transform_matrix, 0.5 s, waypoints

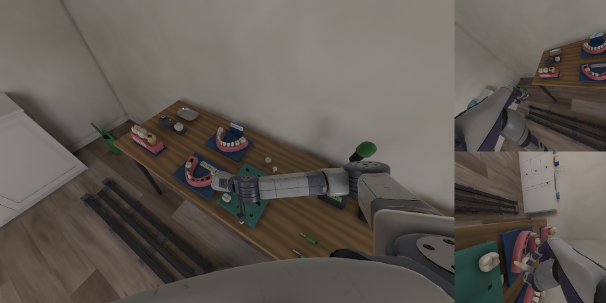R 479 -65 116, 58 -20 -79, 30 95 -2, 3, tips 16 34 124, 16 60 125, 7 45 63, -10 42 56, -22 41 51. L 372 457 498, 0 0 -100, -100 0 0, 96, tips 15 12 123, 21 -106 124, 4 -106 125, -13 -107 122, -28 -104 102. Base. Head -11 50. Camera 126 -15 743, 64 -12 -76, -19 -98 0
right matrix: -0.755 0.297 0.584 0.479 0.221 0.955 -0.200 -0.065 -0.617 -0.022 -0.787 0.116; gripper: 0.003; thumb: 0.016 0.034 0.124; index: 0.016 0.060 0.125; middle: 0.007 0.045 0.063; ring: -0.010 0.042 0.056; little: -0.022 0.041 0.051
left matrix: -0.001 -1.000 0.000 0.372 -1.000 0.001 0.001 0.457 -0.001 0.000 -1.000 0.498; gripper: 0.096; thumb: 0.015 0.012 0.123; index: 0.021 -0.106 0.124; middle: 0.004 -0.106 0.125; ring: -0.013 -0.107 0.122; little: -0.028 -0.104 0.102
base: 0.000 0.000 0.000
head: -0.193 0.867

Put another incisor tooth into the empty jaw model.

right matrix: -0.372 0.057 0.927 0.538 -0.017 0.998 -0.069 0.025 -0.928 -0.041 -0.370 0.110; gripper: 0.000; thumb: 0.017 0.048 0.120; index: 0.018 0.045 0.120; ring: -0.011 0.043 0.056
left matrix: -0.002 -1.000 0.000 0.372 -1.000 0.002 0.000 0.457 0.000 0.000 -1.000 0.498
base: 0.000 0.000 0.001
head: -0.192 0.866
